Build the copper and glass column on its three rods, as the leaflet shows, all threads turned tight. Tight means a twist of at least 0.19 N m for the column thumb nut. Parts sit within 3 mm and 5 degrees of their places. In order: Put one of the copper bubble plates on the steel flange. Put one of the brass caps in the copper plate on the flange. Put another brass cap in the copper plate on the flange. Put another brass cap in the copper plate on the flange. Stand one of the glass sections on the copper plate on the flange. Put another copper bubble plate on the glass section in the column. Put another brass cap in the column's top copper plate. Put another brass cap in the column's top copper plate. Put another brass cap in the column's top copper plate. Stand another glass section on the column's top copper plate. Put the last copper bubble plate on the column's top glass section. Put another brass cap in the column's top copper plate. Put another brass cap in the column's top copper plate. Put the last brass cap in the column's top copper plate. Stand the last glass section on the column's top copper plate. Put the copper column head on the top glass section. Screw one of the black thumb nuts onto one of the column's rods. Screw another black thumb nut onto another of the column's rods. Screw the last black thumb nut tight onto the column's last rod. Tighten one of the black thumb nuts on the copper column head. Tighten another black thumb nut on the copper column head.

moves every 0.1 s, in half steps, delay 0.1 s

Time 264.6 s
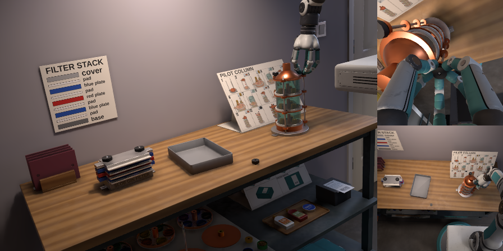C516 R611562626486599499561508421019t500482645i517496645m510514644r489513645l483493646e648433555

R503498499497528501500
Rt501516490i478506486m488483488
Rt501516490m488484488
R501496498499500502500t501513492i482505489m490486490r511486490l517509489
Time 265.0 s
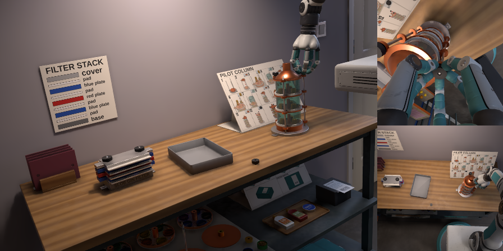C516 R611562626486599500542506409019t500482645i517495645m511514644r489514645l482493646e648433555

R503496499500500504500t500506497i492502496m495494496r505494496l507504496
R504494500501500510500t500499500i499500500m499500500r499500500l499500500
R506486499503492509500i501500500m501500500
R506478499504478505500m501500500r500500499
